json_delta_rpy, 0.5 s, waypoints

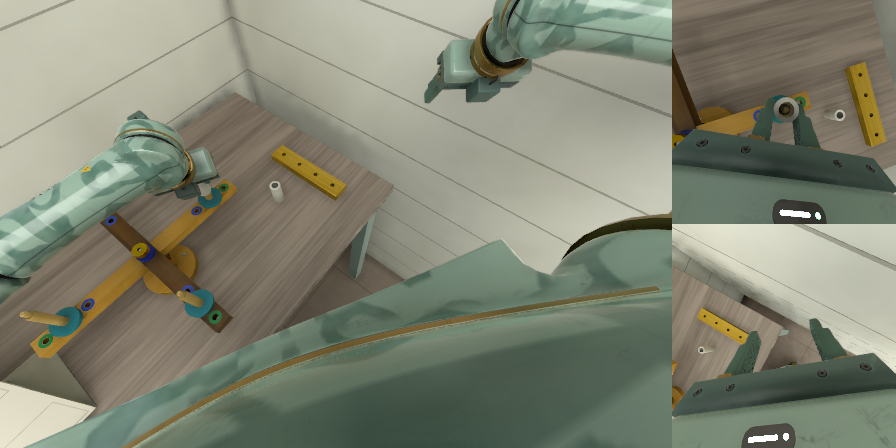R 412 -380 317, 47 -17 -86, -35 -94 -1, 68. L 527 105 179, 50 1 -87, 0 -100 -1, 25. Base. Camera 99 -25 638, 43 -18 -89, -39 -92 0

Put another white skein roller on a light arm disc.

{"right": {"position": {"x": -0.2, "y": 0.1, "z": 0.1}}, "left": {"position": {"x": -0.7, "y": 0.5, "z": -24.5}, "rotation": {"roll": -0.1, "pitch": -0.1, "yaw": -0.1}, "grip": 0.00}, "base": {"forward": 0.1, "left": -0.1, "turn_left": 0.0}}
